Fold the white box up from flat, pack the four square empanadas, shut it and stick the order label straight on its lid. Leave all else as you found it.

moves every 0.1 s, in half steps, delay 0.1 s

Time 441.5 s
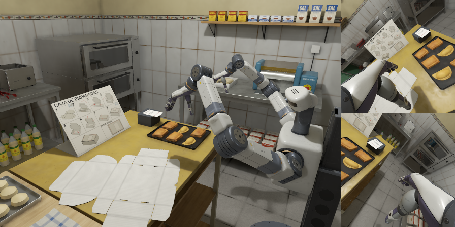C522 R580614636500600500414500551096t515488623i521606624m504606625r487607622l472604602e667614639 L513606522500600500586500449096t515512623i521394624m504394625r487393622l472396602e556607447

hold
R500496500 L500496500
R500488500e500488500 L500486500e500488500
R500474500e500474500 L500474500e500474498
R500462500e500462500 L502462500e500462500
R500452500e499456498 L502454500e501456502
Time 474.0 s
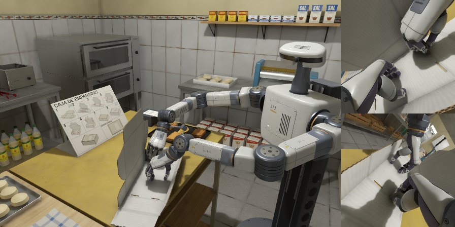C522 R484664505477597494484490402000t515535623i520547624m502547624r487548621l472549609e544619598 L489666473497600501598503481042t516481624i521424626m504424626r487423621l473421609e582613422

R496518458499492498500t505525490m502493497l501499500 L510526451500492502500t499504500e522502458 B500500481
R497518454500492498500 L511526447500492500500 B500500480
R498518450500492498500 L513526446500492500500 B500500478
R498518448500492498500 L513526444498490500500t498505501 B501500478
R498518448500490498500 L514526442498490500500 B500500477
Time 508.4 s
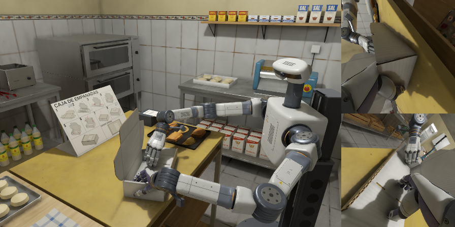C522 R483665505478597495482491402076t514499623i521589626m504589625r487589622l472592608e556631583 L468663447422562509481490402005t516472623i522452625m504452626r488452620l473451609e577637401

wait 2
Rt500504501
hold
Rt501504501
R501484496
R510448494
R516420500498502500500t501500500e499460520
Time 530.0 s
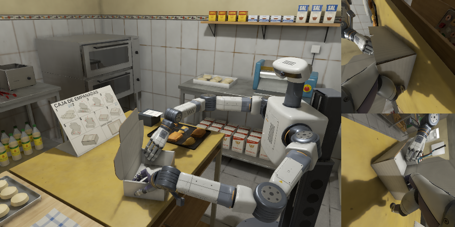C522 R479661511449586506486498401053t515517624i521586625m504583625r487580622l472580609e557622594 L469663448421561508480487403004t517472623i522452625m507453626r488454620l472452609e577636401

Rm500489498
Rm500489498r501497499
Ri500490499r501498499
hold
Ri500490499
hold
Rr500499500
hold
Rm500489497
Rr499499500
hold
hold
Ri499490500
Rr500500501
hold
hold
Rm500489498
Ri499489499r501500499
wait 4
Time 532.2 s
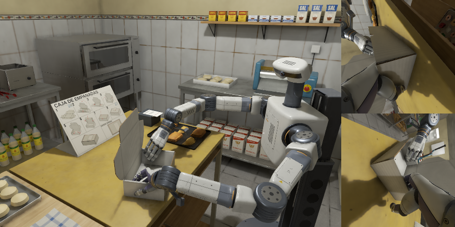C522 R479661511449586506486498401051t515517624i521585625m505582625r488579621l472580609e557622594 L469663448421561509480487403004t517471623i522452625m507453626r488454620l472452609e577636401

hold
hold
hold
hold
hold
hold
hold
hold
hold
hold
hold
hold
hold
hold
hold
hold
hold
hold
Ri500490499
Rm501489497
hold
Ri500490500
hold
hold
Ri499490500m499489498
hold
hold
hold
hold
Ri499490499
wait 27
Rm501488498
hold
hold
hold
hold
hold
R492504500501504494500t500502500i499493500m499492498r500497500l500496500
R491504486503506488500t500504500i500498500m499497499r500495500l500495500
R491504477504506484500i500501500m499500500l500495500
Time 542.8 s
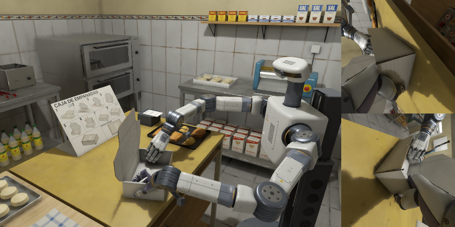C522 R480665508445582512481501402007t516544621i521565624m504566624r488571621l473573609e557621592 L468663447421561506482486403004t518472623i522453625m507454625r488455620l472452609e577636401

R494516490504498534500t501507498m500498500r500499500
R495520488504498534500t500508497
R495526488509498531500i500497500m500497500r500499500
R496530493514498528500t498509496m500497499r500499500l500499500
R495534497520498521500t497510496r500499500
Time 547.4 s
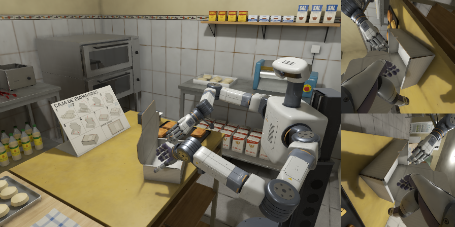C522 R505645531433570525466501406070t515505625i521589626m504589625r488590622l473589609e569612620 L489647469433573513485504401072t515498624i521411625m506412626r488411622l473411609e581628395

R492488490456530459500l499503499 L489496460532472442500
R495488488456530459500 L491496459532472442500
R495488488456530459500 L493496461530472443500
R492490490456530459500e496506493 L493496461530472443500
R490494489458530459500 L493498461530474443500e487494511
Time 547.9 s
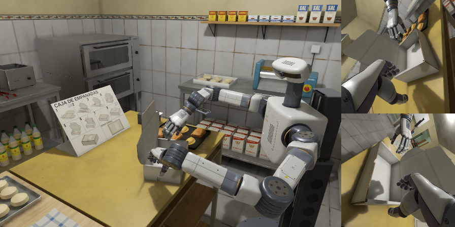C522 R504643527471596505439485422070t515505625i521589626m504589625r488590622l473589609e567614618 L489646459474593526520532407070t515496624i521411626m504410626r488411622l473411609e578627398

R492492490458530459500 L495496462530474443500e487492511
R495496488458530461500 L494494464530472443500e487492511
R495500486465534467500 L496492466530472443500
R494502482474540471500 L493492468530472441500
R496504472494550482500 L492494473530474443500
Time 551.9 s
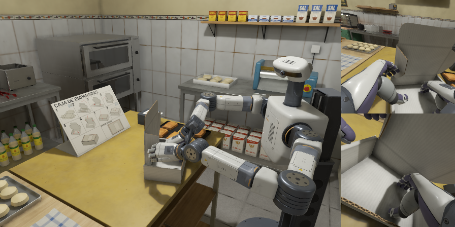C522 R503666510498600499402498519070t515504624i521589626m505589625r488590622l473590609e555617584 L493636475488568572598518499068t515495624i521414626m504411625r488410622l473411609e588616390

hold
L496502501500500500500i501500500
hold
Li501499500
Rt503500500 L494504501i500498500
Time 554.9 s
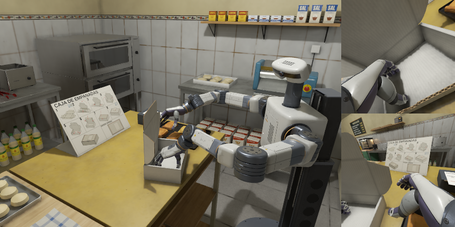C522 R494640551462569438409482536070t515504625i521589626m504589626r488590622l473590609e584627637 L499666493497600501598503480071t514496624i521410625m504411625r488410622l473411609e564609414

R519502447 Lt501499500
R535500463500500500500 L500530498
R538494468 Lt502500501
R534488463e490494491 Lt503499501
R524482452i501496500e479488483
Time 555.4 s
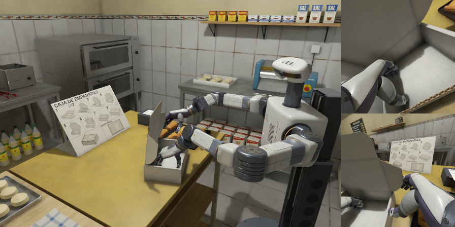C522 R502639541461568438409482537073t515504625i520593625m503590626r488590622l473590609e580628634 L499666493498600501598502480072t513497624i521410625m504411625r488410622l473411609e564609415

R515482444e470488470 Lt505498501
R504490439i502494501m501499500e464494461 Lt505497501
R495494441i502493501e465498459 Lt505497501
R493498459i503492501e479500476 Lt506497501
Lt506495501
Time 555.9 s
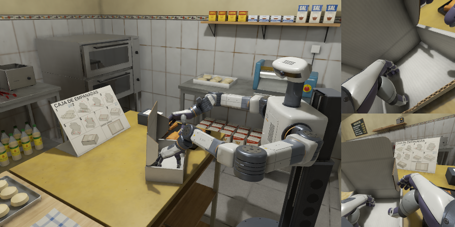C522 R504636529461568438409482537071t515504625i520590625m504589626r488590622l473590609e573626625 L499666493498600501598502480073t514498624i521410625m504411625r488410622l473411609e564609415

Ri502494500 Lm500500501
Ri502496500
Lt505494501
Ri501499500 Lt505493501
hold
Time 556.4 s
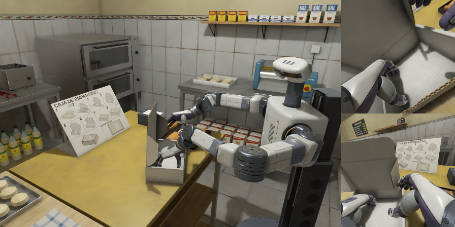C522 R504636528461568438409482537069t515504625i522586625m504589626r488590622l473590609e573626625 L499666493498600501598502480073t514498624i521410625m504411625r488410622l473411609e564609415

R496502501500498500500t500496500i501505501m500505500r500505500l499505498 Lt505492501
R493504521502490499500i501506501 Lm501500500
R496506542509484496500i501507500 Lt506492501
R516500555531486491500 L500524498t505491501
R536492556553490486500i500503500l500503499 L500520498
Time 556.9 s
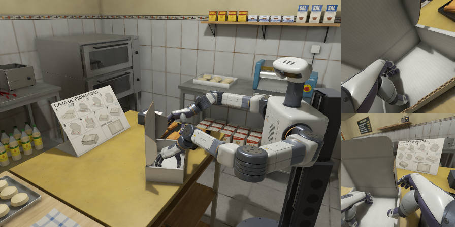C522 R505637536468575442406482527079t515500625i523594626m504594626r488595622l472593608e577623631 L499666493498600501598502480072t515498624i521410625m504410625r488410622l473411609e564609414

R533494551552498481500i499501500e507432506 L500518498501502504500
R515502549540508481500i499499500 L499516498501504504500t505491501
R497512557532518477500 L498516500499506504500m499500500
R487518563529524474500i499499500 L498516501499510504500t504492501
R484520566529528474500 L498516500501512502500t503491501
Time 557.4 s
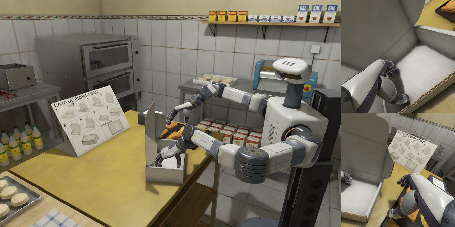C522 R510639554484596478406491533079t515500625i521594626m504594626r488595622l472595607e577611631 L500666493498600501596502474071t517496625i521410625m504411625r488410622l473411609e565609414

R483522564529528474500 L499516498501510502500t502491501
R482524557527528474500 L499510498
R485530548524526475500 L499502498t500491500
R489544536516518483500e487498487 L499478496t499492500e505486497
R494556525 L502446492500494502500t498494500e508472494
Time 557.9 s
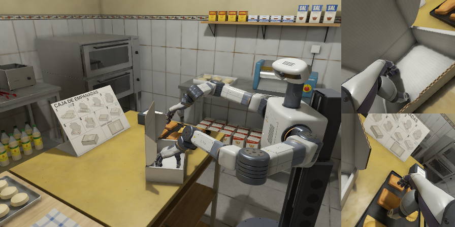C522 R507646567501600499414501550079t515500625i521594626m504594626r488595622l472595607e573608625 L500664492498600501596502471063t519489625i521410625m504411625r488410622l473411609e566609412

R499546514 L509414490500488502500t497504499e512458493
R503528505 L514400483501486502500t497507499e519454488
R500514498 L524406460507490504500t498507499e538468462
L532424436514496503500e558488436
R500500498502500500500 L531440415515500506500e572506423
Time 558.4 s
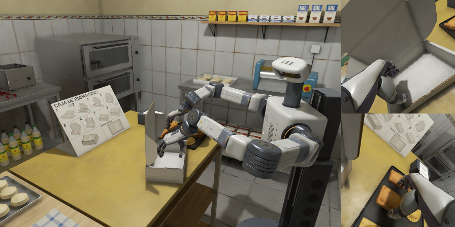C522 R507653569501600499414501551079t515500625i521594626m504594626r488595622l472595607e574611627 L504642484495600506598506480069t515494624i521410625m504411625r488410622l473411609e574600404

L522454407515502508500e581516421
R500500500 L508468399512504509500t500501500e581524429
L494478394510504511500e576530440
L490484389510504511500e574528450
L488484386510506511500
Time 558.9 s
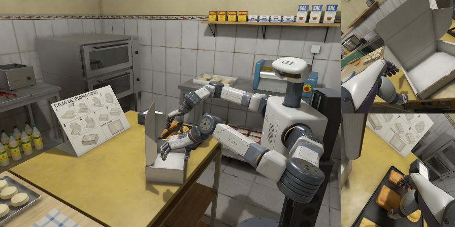C522 R507653569500600500414500551079t515500625i521594626m504594626r488595622l472595607e574611626 L506633457486598517596517478070t515495624i521410625m504411625r488410622l473411609e595606387

L490482389510506511500
L492484397510504511500
L495492435
hold
L498500500
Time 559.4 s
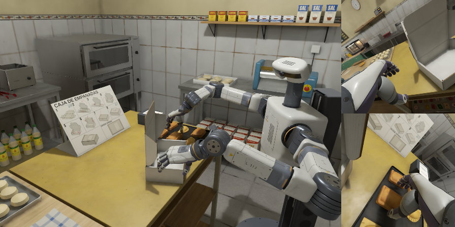C522 R507653569500600500414500551079t515500625i521594626m504594626r488595622l472595607e574611626 L504629437481595524594525476070t515496624i521410625m504411625r488410622l473411609e606611381

L500500502500500500500
hold
R502504499
R503532503
R502560507
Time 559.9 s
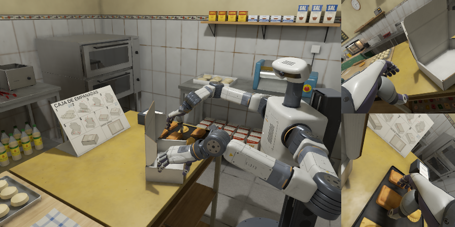C522 R507656569500600500414500551079t515500625i521594626m504594626r488595622l472595607e574612627 L504629437480595524594525476070t515496624i521410625m504411625r488410622l473411609e606611381

R501562506
R501546502
R502524500
L500500500
hold
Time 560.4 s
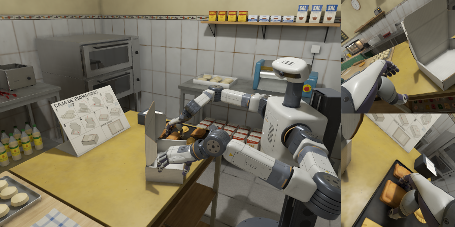C522 R508666570500600500414500551079t515500625i521594626m504594626r488595622l472595607e574617628 L504629437480595524594525476070t515496624i521410625m504411625r488410622l473411609e606611381

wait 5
R500500502
hold
hold
hold
Rt500511500i500490500m500488500r500488500l500489502
hold
Rt500510500i500490500m500488500r500488500l500489501
Rt500498500i500500499m500500499r500497500l500491500
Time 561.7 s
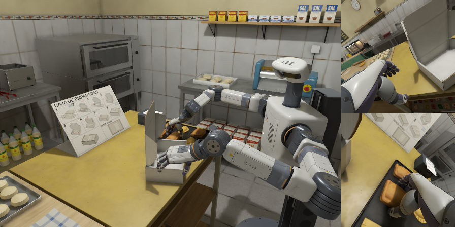C522 R508666570500600500414500551065t515506625i521586626m504586626r488585622l473585609e574617628 L504629437480595524594525476070t515496624i521410625m504411625r488410622l473411609e606611381

Rt500504500i500501500m500500499r499500500l500500501
Rt500511500i500499500m500499499l500503500
Rt500514500i500496501m500497500r500498500l500504500
Rt500512500i500495500m500496500
Rt500512500i500493500m500494500l500499500
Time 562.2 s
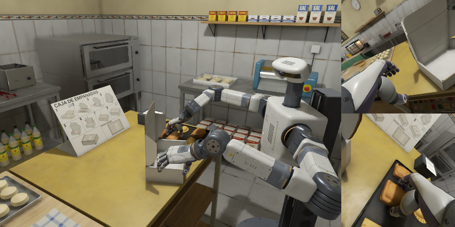C522 R508666570500600500414500551063t515508625i521586626m504585625r487585622l473584609e574617628 L504629437480595524594525476070t515496624i521410625m504411625r488410622l473411609e606611381

Rt500511499
R500494500
R500484500t500512499m500495499
R500460500e500474498
R500432500
R504412493
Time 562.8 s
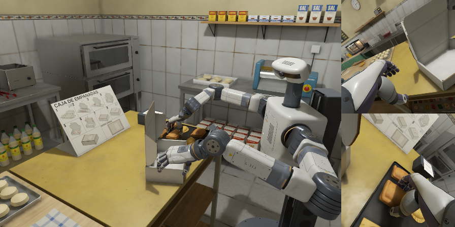C522 R507658570500600500414500551063t516507624i521585626m504585625r488584622l473583609e574613628 L504630437481595524594525476070t515496624i521410625m504411625r488410622l473411609e606612381

R510412482500498500500
R519426463500484500500
R533450438500462500500
R540470417500448500500e495480488
R539480404500446500500
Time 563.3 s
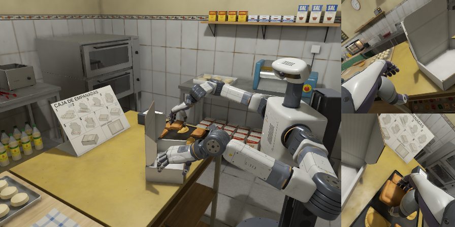C522 R514641558500600500404500529063t516507624i521585626m504585625r488584622l473583609e573606625 L504629437481595524594525476070t515496624i521410625m504411625r488410622l473411609e606612381

R524488399500460500500
R505496394498482500500
R488500388
R477502388e452488400
R472502393500500500500e461486398
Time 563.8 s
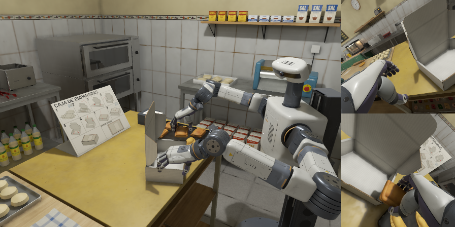C522 R515640529501600500401501512063t516508624i521585626m504585625r488584622l473583609e563603606 L504629437481595524594525476070t515496624i521410625m504411625r488410622l473411609e606611381

R466502393e467494398
R462502394e473498391
R460502394t498512500e479498388
R462504394e488498386
R462504394e497500384
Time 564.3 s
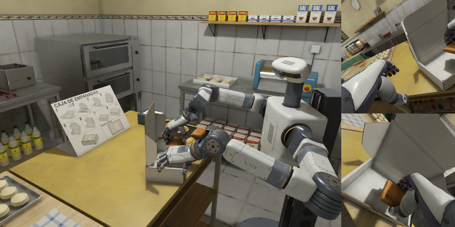C522 R504641498501600500401501512063t514507625i521585626m504585625r488584622l473583609e556602576 L504630437481595524594525476070t515496624i521410625m504411625r488410622l473411609e606611381

R460510410
R458520436
R465522467
R482512490
Rt500512499
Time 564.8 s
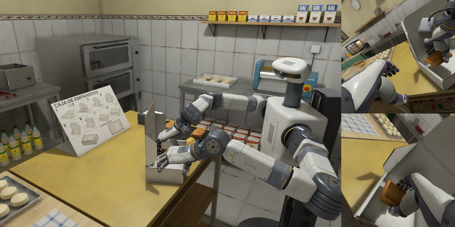C522 R496645485501600500401501512063t514507625i521585626m504585625r488584622l473583609e557605558 L504630437481595524594525476070t515496624i521410625m504411625r488410622l473411609e606611381

hold
hold
R498536501
R498572501
R498584501
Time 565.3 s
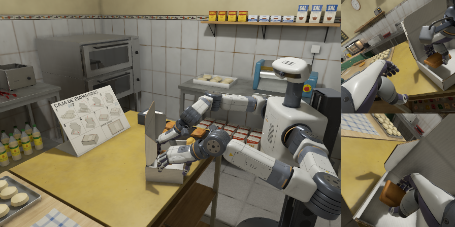C522 R496652486500600500401500512063t514507624i521585626m504585625r488584622l473583609e556609559 L504629437480595524594525476070t515496624i521410625m504411625r488410622l473411609e606611381

R498576500e496536501
R500558500e498524501
R502534500t501512500i500495500
R502514500
R500504500
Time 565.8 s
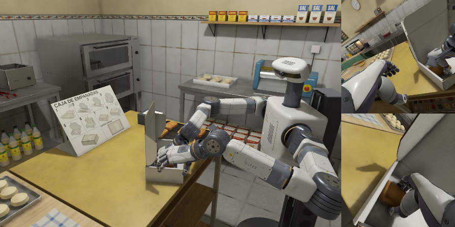C522 R496666486500600500401500512063t515507625i521585626m504585625r488584622l473583609e556615559 L504629437480595524594525476070t515496624i521410625m504411625r488410622l473411609e606611381

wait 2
Rt500509500i500496500m500497500
Rt500503500i500499500m500499500r500499500
Rt500499500i500501500m500501500r500501500l500501500
R500500500t500497500i500503500m500503500r500504500l500503500
Rt500495500i500505500m500505500r500506500l500506500
Rt500493500i500508500m500509500r500509500l500511498
Rt500495500i500506500m500507500
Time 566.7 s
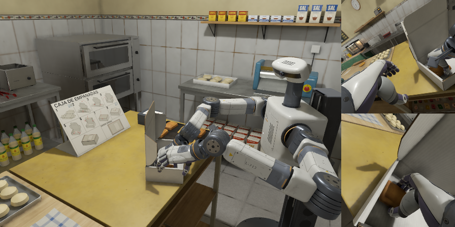C522 R496666486500600500401500512071t515503625i521589626m504589625r487589622l473588609e556615559 L504629437480595524594525476070t515496624i521410625m504411625r488410622l473411609e606611381

Rt500498500m500504500l500505498
hold
hold
R502494500
R502466500
R503434503
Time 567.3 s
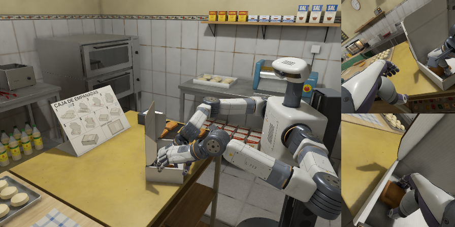C522 R496663486500600500401500512080t515500625i521594626m504594625r487594622l473594608e556614559 L504629437481595524594525476070t515496624i521410625m504411625r488410622l473411609e606611381

R508416510
R517418523e502454527
R531438553e499460564
R542460582e499474598
R546472599e503484610
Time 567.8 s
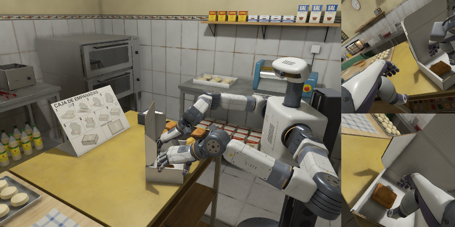C522 R501646494500600500401500512080t515500625i521594626m504594625r487594622l473594608e556604572 L504630437480595524594525476070t515496624i521410625m504411625r488410622l473411609e606611381

R548476600e511486610
R551476598
R550476600
R543482611
R535488621e543500613
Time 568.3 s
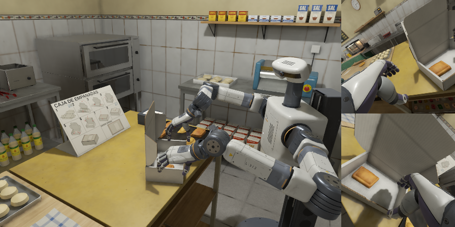C522 R514639520499600499401499512080t515500625i521594626m504594625r487594622l473594608e561602601 L504629437480595524594525476070t515496624i521410625m504411625r488410622l473411609e606611381

R520496630e553506615
R504502630e558516609
R471508623500510498500e549516580
R438510613500520498500
R412514602502526499500
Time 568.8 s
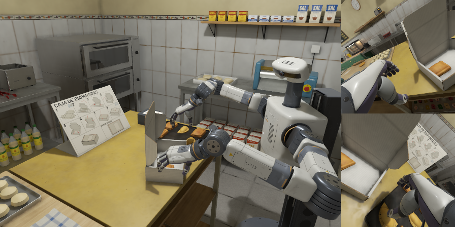C522 R513639554500600499401500516080t515500625i521594626m504594625r487594622l473594608e574605625 L504629437480595524594525476070t515496624i521410625m504411625r488410622l473411609e606611381

R401516596502528500500
R402518592502528500500
R409524587500528500500e489506487
R434550562500520502500
R458570537501510502500
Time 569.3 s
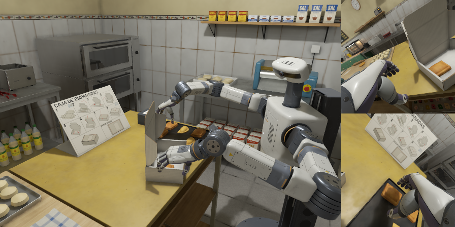C522 R488646579501600499409501541080t515500625i521594626m504594625r487594622l473594608e572609624 L504629437480595524594525476070t515496624i521410625m504411625r488410622l473411609e606612381

R482556514501504502500
R493520502
hold
hold
hold
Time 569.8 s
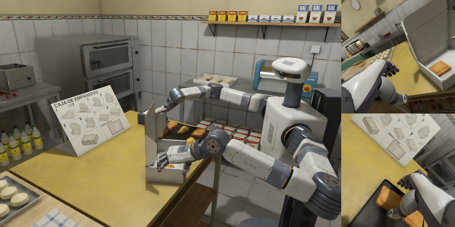C522 R485653581500600500410500543080t515500625i521594626m504594625r487594622l473594608e572613624 L504629437480595524594525476070t515496624i521410625m504411625r488410622l473411609e606612381

hold
R503532503500498500500
R505560505
R503564505500498500500
R501546502
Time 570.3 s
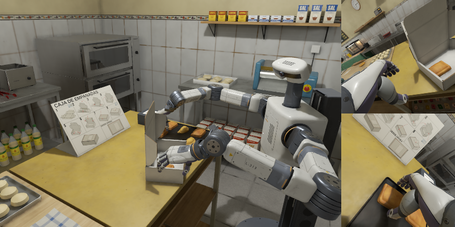C522 R486661582500600500409500542080t515500625i521594626m504594625r487594622l473594608e573617626 L504629437480595524594525476070t515496624i521410625m504411625r488410622l473411609e606612381

R502524500
R502508500
hold
hold
Rt500505500i500496500m500494500r500495500l500494502
